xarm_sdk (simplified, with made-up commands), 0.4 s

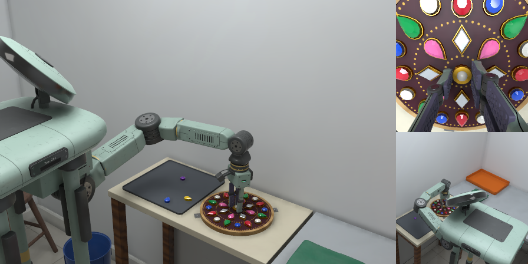R 587 -428 37, 0 0 -100, 66 75 0, 28. Base. Camera -656 -950 913, 80 44 -41, 49 -87 2
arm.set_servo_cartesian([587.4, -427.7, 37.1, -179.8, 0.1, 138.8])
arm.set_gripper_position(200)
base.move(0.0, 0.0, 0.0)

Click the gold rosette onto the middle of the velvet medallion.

arm.set_servo_cartesian([588.3, -427.6, 30.4, -179.8, 0.1, 138.8])
arm.set_gripper_position(143)
